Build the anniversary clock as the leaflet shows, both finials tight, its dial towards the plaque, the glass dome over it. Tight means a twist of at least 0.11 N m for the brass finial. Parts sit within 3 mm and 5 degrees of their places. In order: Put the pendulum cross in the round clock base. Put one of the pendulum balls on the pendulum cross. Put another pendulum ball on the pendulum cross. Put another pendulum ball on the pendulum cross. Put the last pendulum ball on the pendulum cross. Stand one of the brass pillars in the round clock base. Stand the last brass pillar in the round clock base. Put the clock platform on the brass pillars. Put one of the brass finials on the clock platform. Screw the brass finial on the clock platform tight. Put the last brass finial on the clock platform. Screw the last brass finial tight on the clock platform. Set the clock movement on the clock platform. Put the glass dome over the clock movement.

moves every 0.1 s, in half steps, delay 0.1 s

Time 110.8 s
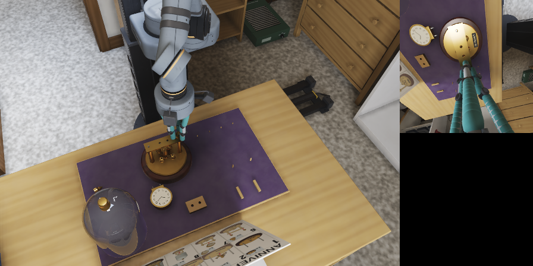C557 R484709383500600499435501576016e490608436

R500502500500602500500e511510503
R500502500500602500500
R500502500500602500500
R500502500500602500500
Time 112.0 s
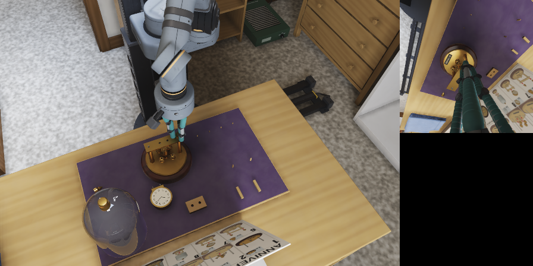C557 R484709383500600499600500491016e493611437

R500500500500524500500
hold
hold
R500500500500500500510
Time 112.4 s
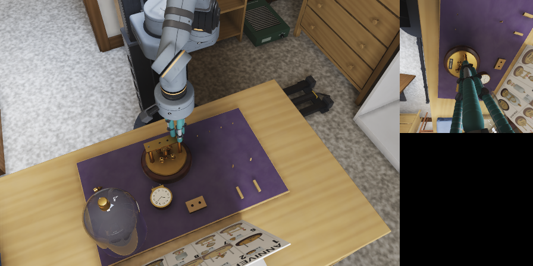C557 R484709383500600499598500480016e493611437

R500500500500500500509
hold
hold
R500500500500498500500
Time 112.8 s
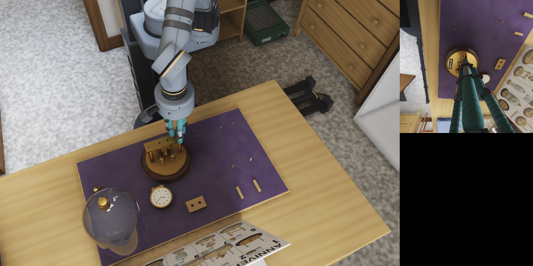C557 R484709383500600499598500480026e493611437

R500500500500484500500
R500500500500466500500
R500500500500436500500
R500500500500412500500
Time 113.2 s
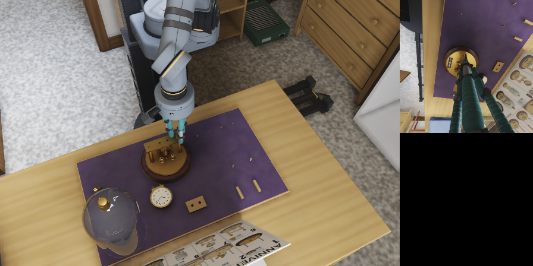C557 R484709383500600499600500508025e493611437

R502500499500400500500
R500500500500398500500
R500500500500398500500
R500500500500398500500
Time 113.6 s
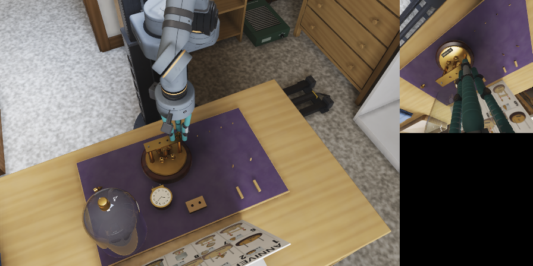C557 R484709383500600499573501569025e492610437

R500500500500398500500
R500500500500398500500
R500500500502398499500
R500500500502400499500
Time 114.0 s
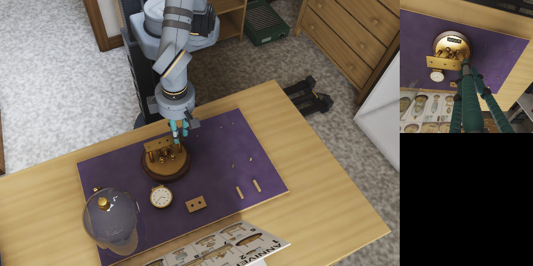C557 R484709383500600499493501600025e491609436

R500502500500398500500
R500500500499398498500
R500500500500400500500e499500498
R500500500500398500500
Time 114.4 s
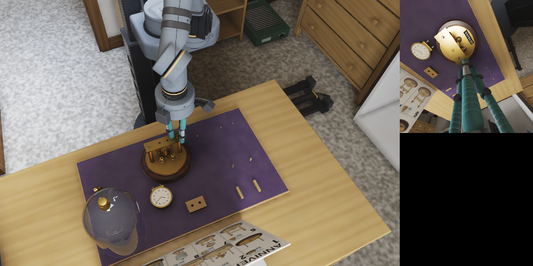C557 R484709383500600499431501573025e490608436

R500500500500398500500
R497500499500400500500
R500500500502400499500
R502500499500398500500
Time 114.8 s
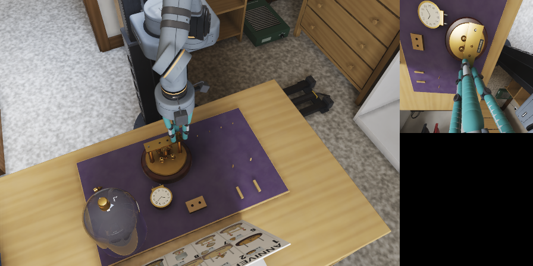C557 R484709383500600499400500504026e489607435

R500500500500396500500
R500500500500398500500
R500500500500400500500
R500500500500400500500
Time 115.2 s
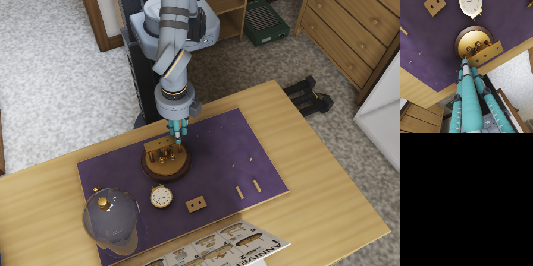C557 R484709383500600499427499432025e487606435

R500500500500398500500
R500500500502400499500
R500500500502414499500
R500500500500432500500
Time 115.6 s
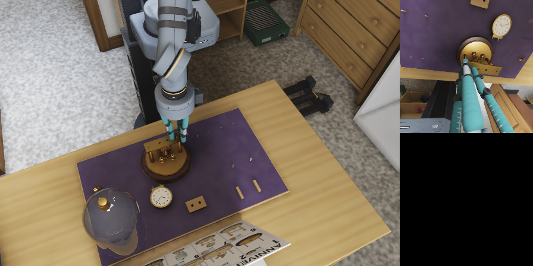C557 R484709383501600500494500400025e484605434

R500500500500460500500
hold
hold
R500500500500500500474
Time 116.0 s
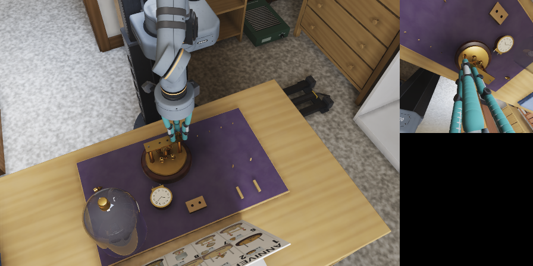C557 R484709383500600500519500402025e483605434

hold
hold
hold
hold
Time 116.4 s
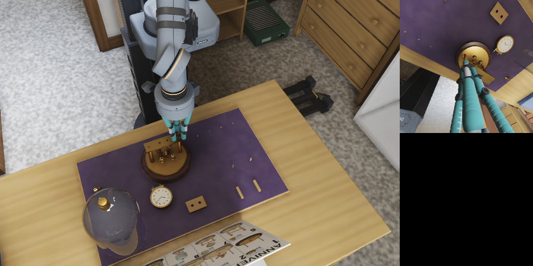C557 R484709383500600500519500402017e483605434

hold
R500500500500504500500
R500502500500516500500
R500502500500534500500e513502502
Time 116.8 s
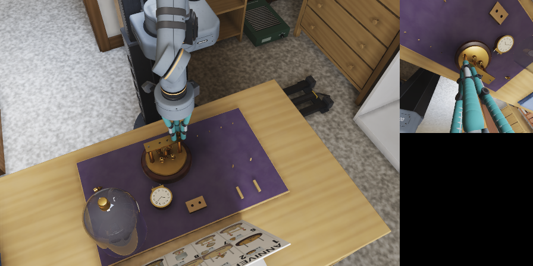C557 R484709383500600500516500401017e483605434

R500502500500562500500
R500502500500590500500
R500502500500600500500
R500502500500602500500
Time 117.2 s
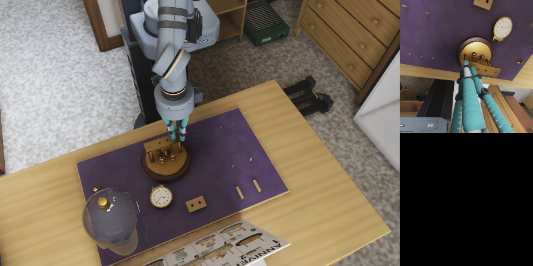C557 R484709383500600499464500407017e486606435

R500502500500602500500
R500502500500600500500
R500502500500602500500
R500502500500602500500
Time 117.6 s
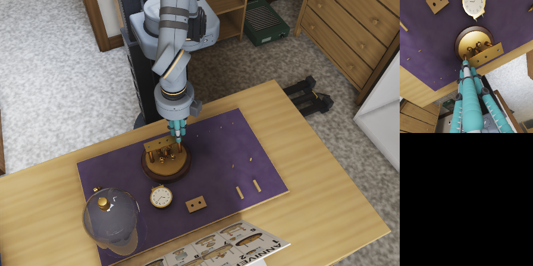C557 R484709383500600499405500469017e488607435

R500502500500600500500
R500502500500602500500
R500502500500602500500
R500502500500602500500
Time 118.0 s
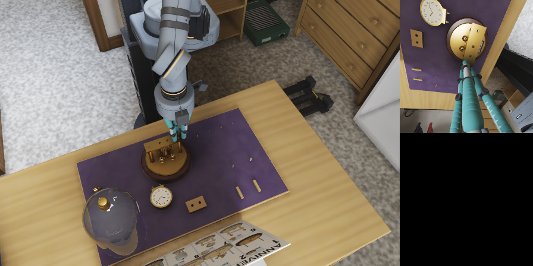C557 R484709383500600499407500535017e489607435

R500502500500600500500
R500502500500602500500
R500502500500602500500
R500502500500602500500
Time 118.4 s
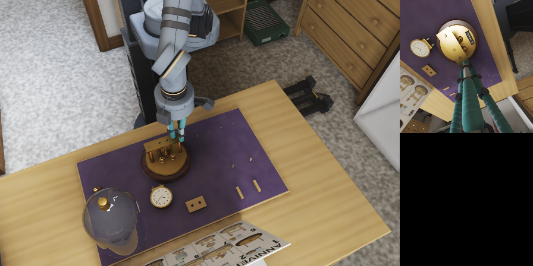C557 R484709383500600499458501591017e491608436

R500502500500602500500
R500502500500600500500
R500500500500600500500
R500500500500600500500
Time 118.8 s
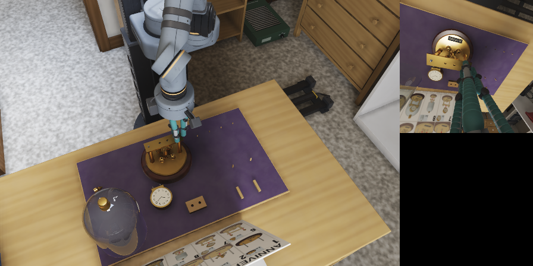C557 R484709383500600499534500594017e492609436

R500500500500602500500
R500500500500602500500
R500500500500602500500
R500500500500600500500
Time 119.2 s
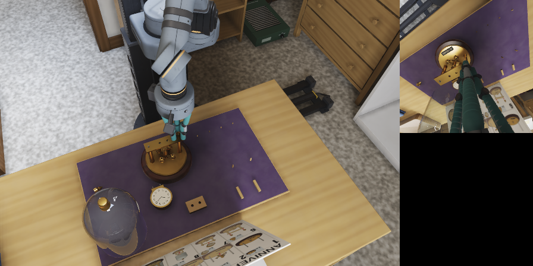C557 R484709383500600499590500543017e493610437

R500500500500586500500
R500500500500570500500
R500500500500540500500
R500500500500512500500
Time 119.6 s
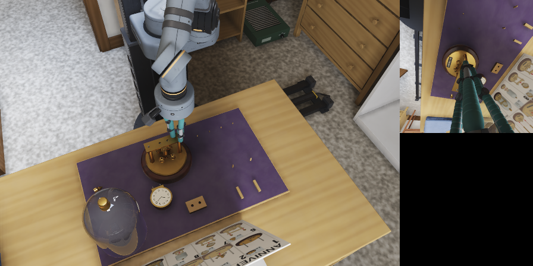C557 R484709383500600499599500485017e493611437

R500500500500502500500
hold
R500500500500500500510
R500500500500500500509
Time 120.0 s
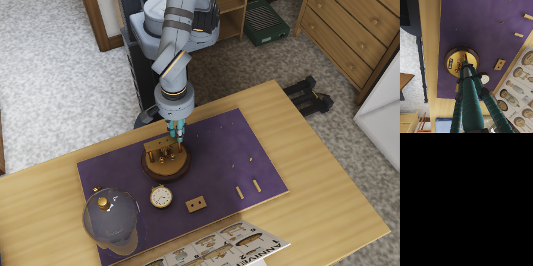C557 R484709383500600499598500482017e493611437

hold
hold
R500500500500496500500
R500500500500484500500
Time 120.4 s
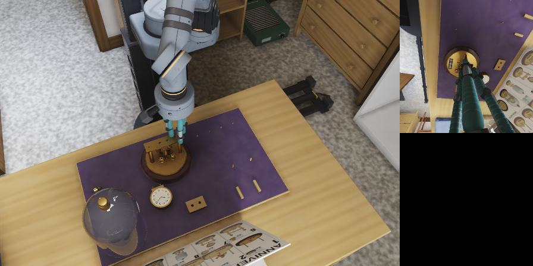C557 R484709383500600499599500483026e493611437

R500500500500466500500
R502500499500436500500
R500500500500410500500
R500500500500400500500e500502500
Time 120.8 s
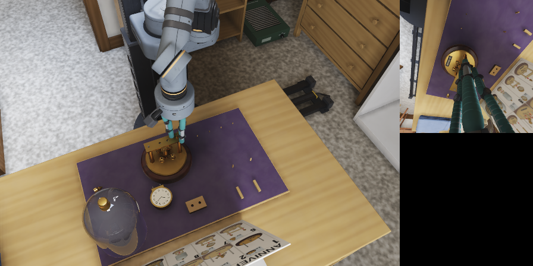C557 R484709383500600499598500520026e493610437

R500500500500400500500
R501500502500398500500
R500500500500396500500
R499500498500398500500
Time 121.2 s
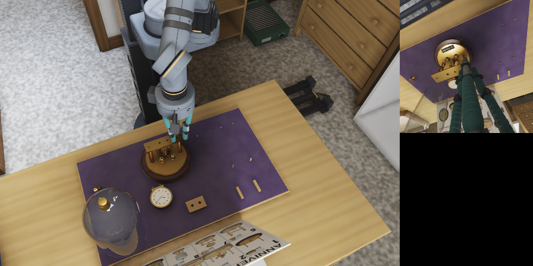C557 R484709383500600499547501588026e492610437

R500500500500400500500
R500500500500398500500
R500500500502398499500
R500500500502398499500
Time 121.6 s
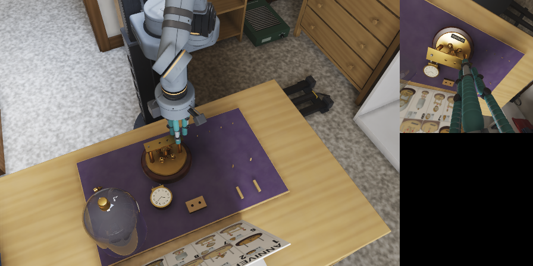C557 R484709383500600499471501596026e491609436

R500500500500398500500
R500500500500398500500
R500500500500398500500
R500500500500398500500
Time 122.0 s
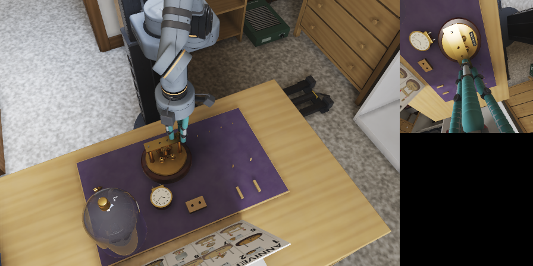C557 R484709383500600499417500555026e490608436

R500500500502398499500
R498500501502398499500
R498500501500398500500
R500500500500398500500
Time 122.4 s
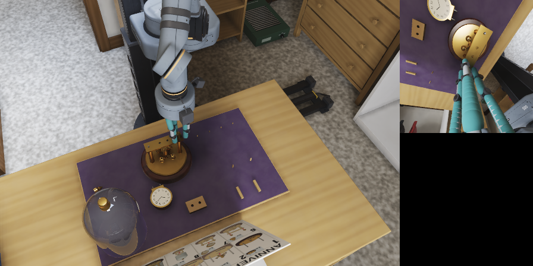C557 R484709383500600499404500470026e488607435

R502500499500398500500
R500500500502398499500
R500500500502398499500e494498497
R500500500500398500500
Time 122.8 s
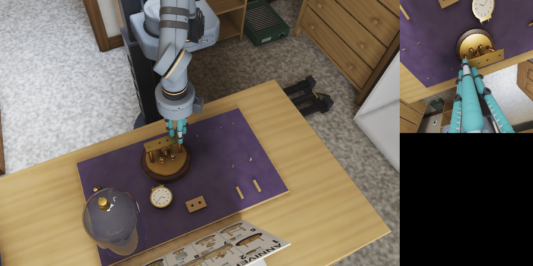C557 R484709383500600500444500417026e486606435

R500500500500400500500
R498500501500414500500
R499500498500430500500
R500500500500460500500
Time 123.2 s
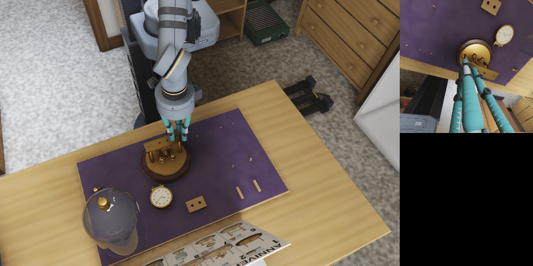C557 R484709383500600499512499401026e484605435

hold
hold
R500500500500500500474
hold
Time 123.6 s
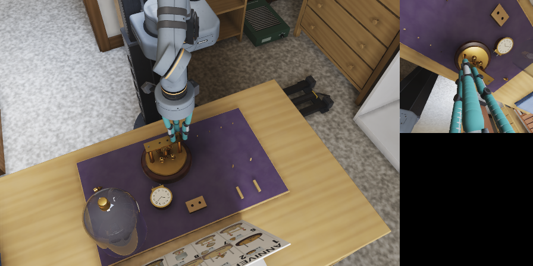C557 R484709383500600499523499403026e484605435

hold
hold
hold
hold
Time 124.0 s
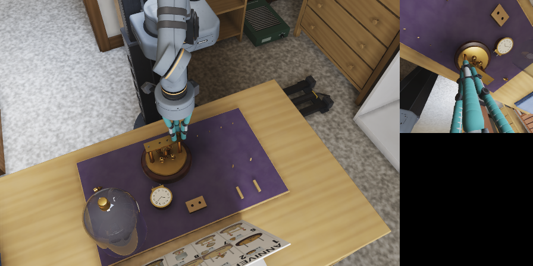C557 R484709383500600499523499403017e484605435

R500500500500504500500
R500502500500516500500
R500502500500534500500
R500502500500562500500
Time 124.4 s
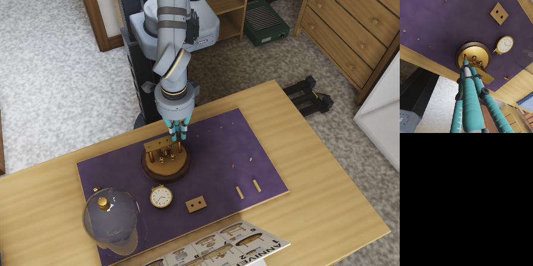C557 R484709383500600499514499401017e484605435

R500502500500590500500
R500502500500602500500
R500502500500602500500
R500502500500602500500
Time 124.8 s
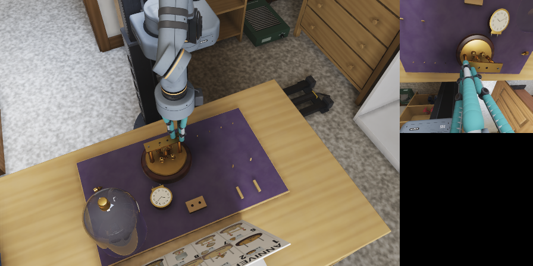C557 R484709383500600499449499414017e486606435

R500502500500602500500
R500502500500602500500
R500502500500602500500
R500502500500602500500
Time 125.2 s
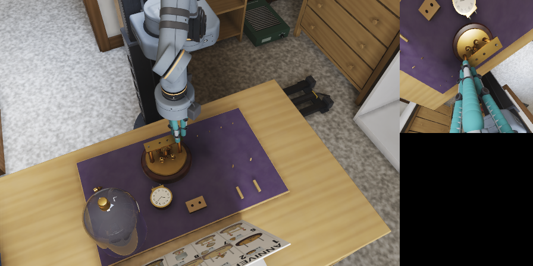C557 R484709383500600500403500475017e488607435

R500502500500602500500
R500502500500602500500
R500502500500602500500
R500502500500602500500
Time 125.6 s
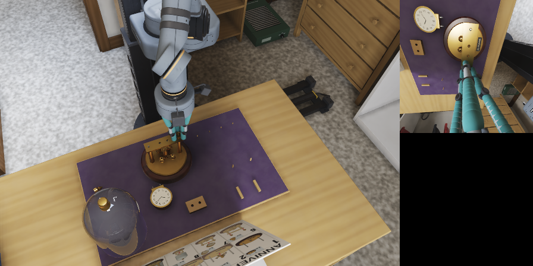C557 R484709383500600500419500559016e489608435

R500502500500602500500
R500502500500602500500
R500502500500602500500
R500502500500602500500
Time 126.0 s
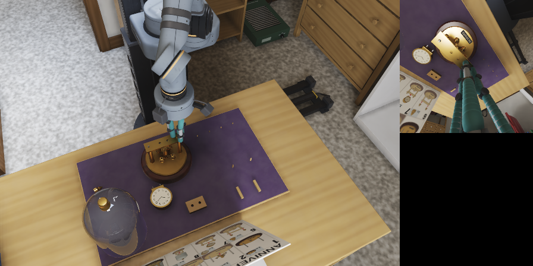C557 R484709383501600500485500599016e491609436

R500502500500604500500e510510506
R500502500500602500500
R500502500500600500500
R500502500501602502500
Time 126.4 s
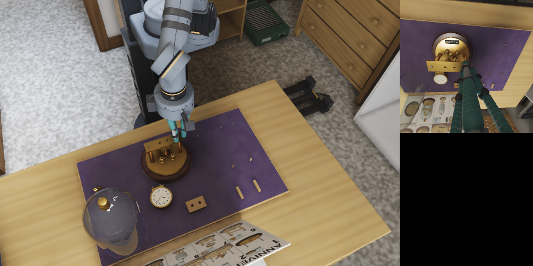C557 R484709383501600499551500586016e492610436

R502502499501602502500
R502502499500602500500
R500500500500600500500
R500500500500588500500
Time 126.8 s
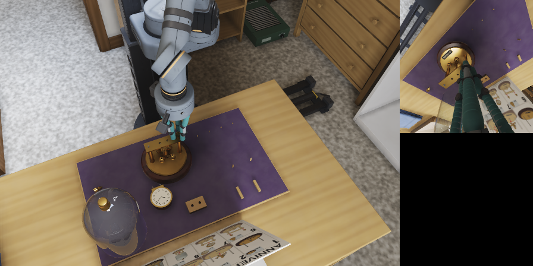C557 R484709383500600500597500524016e493611437

R502500499500570500500
R502500499500540500500
hold
hold
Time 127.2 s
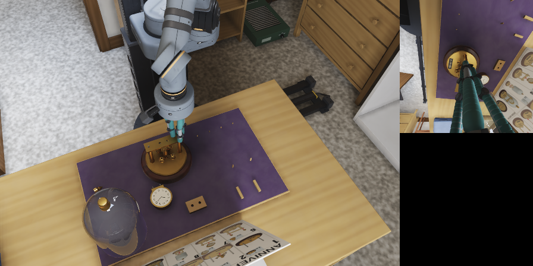C557 R484709383500600499598500482016e493612437

R500500500500500500510
R500500500500500500509
hold
hold
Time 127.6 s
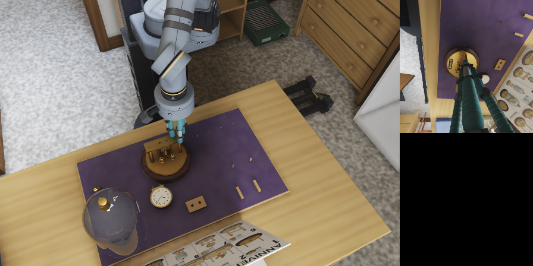C557 R484709383500600499598500482026e493612437

R500500500500496500500
R500500500500484500500
R500500500500466500500
R500500500500436500500
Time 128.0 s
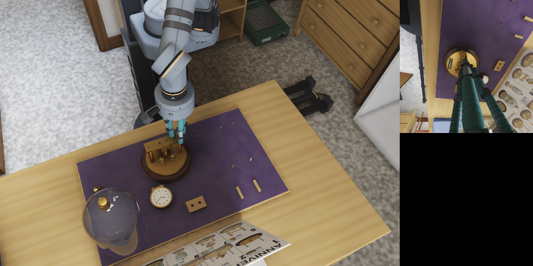C557 R484709383500600499600500491026e493612437

R500500500500410500500
R500500500500398500500
R500500500500396500500
R500500500500396500500
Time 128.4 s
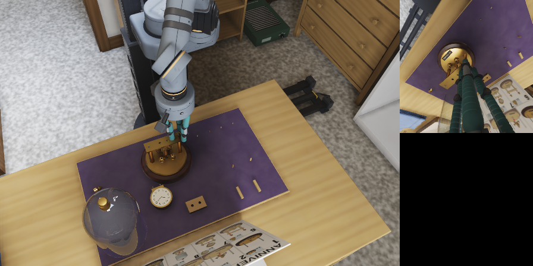C557 R484709383500600500583500556026e492610436

R500500500500398500500
R500502500500398500500
R500500500500396500500
R500500500500398500500
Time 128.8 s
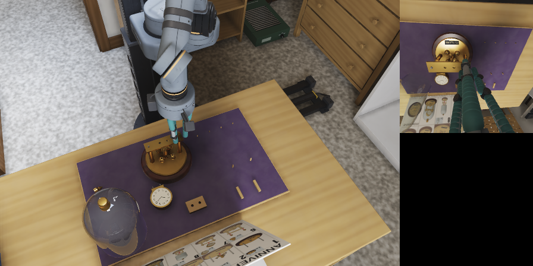C557 R484709383500600499518501598026e492609436

R500500500502398499500
R500500500502396499500
R499500498499396498500
R500500500499398498500
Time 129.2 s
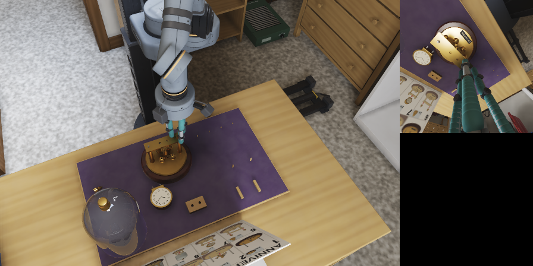C557 R484709383500600499442500582026e490608436

R500500500500396500500e499500498
R500500500500396500500
R501500502500396500500
R498500501500396500500
